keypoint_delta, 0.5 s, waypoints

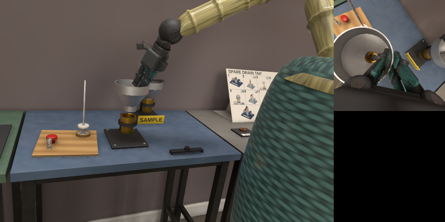R -73 214 978, -39 89 23, 49 -1 87, 11. Camera 1215, 4 30 95, 99 -13 0

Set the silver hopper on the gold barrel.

R494501493506498516495497497
